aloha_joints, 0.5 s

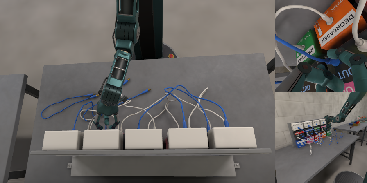R joints 12 32 65 -21 -98 -17, 620 -177 923, 57 -26 -78, 82 23 53, 34, tips 0 29 106, 20 11 152, -20 12 153. Torso joints 775. Base. Camera 769 67 1799, -33 -10 -94, 1 99 -11
[0.214, 0.563, 1.142, -0.367, -1.707, -0.289, 0.23, 0.000, 0.029, 0.106, 0.020, 0.011, 0.152, -0.020, 0.012, 0.153, 0.775, 0.000, 0.000, 0.000]

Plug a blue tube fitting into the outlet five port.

[0.259, 0.418, 1.543, -0.356, -1.913, -0.624, 0.23, 0.000, 0.029, 0.106, 0.020, 0.012, 0.153, -0.021, 0.012, 0.153, 0.775, 0.000, 0.000, 0.001]
